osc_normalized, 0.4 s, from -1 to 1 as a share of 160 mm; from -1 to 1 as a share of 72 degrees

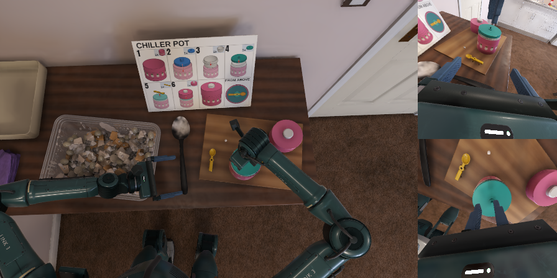R 475 -230 1023, 1 0 -100, 73 -68 0, 28. L 402 -6 1005, 27 -88 -39, -96 -29 -1, 110. Base. Camera 293 -130 1904, 26 2 -97, 8 -100 0

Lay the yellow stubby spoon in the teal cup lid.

[0.037, 0.478, 0.000, 0.001, 0.001, -0.495, 0.50, 0.000, 0.000, 0.000, 0.000, 0.000, 0.000, -1.00, 0.000, 0.000, 0.000]
